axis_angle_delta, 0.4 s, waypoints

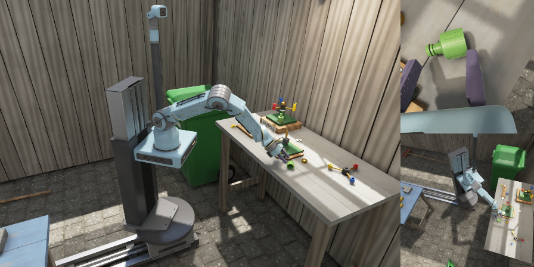R 739 -17 45, 76 -20 -62, -17 -98 12, 59. Base. Camera 656 -1247 832, -26 84 -48, 96 30 0

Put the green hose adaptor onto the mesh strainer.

position: 0.9 1.1 0.8; rotation: -0.72 0.52 0.46 27.3; gripper: 4.0
base: 0.0 0.0 0.0
